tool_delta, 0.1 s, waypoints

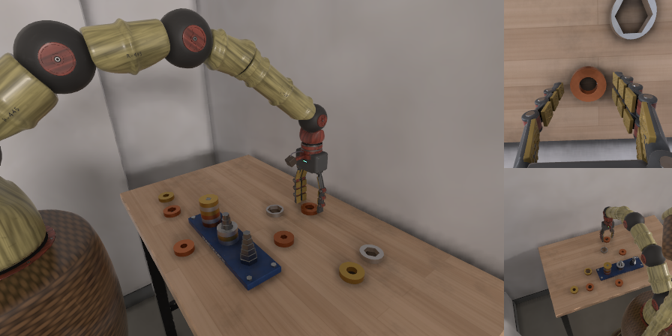R 159 498 824, -1 100 0, -56 0 83, 76. Base. Camera 533, -2 41 91, 100 6 0

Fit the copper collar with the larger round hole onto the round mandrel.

R498501510501500500464 B500499500
